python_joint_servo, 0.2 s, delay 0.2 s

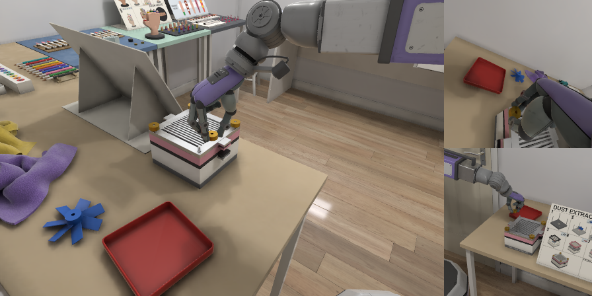R joints -1 81 69 32 -61 -62, 646 111 911, -1 0 -100, 61 80 -1, 17, tips 15 30 121, 23 63 123, 6 62 122, -8 28 65, -17 31 56. Torso joints 695. Base. Camera 391 517 1216, 40 -71 -58, -85 -52 5
arm.servo_j([-0.024, 1.421, 0.069, 0.565, -1.068, -1.080])
arm.gripper.move(0.017)
arm.move_thumb(0.015, 0.030, 0.121)
arm.move_index(0.023, 0.063, 0.123)
arm.move_middle(0.006, 0.062, 0.122)
arm.move_ring(-0.008, 0.028, 0.065)
arm.move_little(-0.017, 0.031, 0.056)
torso.move(0.695)
base.move(0.000, 0.000, 0.000)

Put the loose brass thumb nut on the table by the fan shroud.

arm.servo_j([-0.161, 1.403, 0.008, -0.046, -0.766, 0.080])
arm.gripper.move(0.002)
arm.move_thumb(0.017, 0.049, 0.114)
arm.move_index(0.021, 0.050, 0.120)
arm.move_middle(0.006, 0.053, 0.118)
arm.move_ring(-0.008, 0.029, 0.063)
arm.move_little(-0.017, 0.031, 0.057)
